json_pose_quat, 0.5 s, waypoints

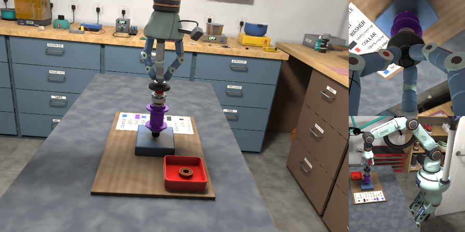R 562 93 1065, -1 0 -100, -91 -42 1, 16, tips 0 -16 146, 14 4 145, -12 12 146. Base. Camera 606 -622 1271, 0 92 -40, 99 4 9
{"arm": {"position": [0.562, 0.093, 1.065], "rotation": [0.002, 0.843, -0.538, -0.002], "gripper": 0.016, "thumb": [0.000, -0.016, 0.146], "index": [0.014, 0.004, 0.145], "middle": [-0.012, 0.012, 0.146]}, "base": [0.000, 0.000, 0.000]}

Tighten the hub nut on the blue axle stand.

{"arm": {"position": [0.558, 0.094, 1.108], "rotation": [0.003, 0.847, -0.532, -0.002], "gripper": 0.039, "thumb": [0.000, -0.033, 0.146], "index": [0.029, 0.014, 0.146], "middle": [-0.027, 0.019, 0.146]}}
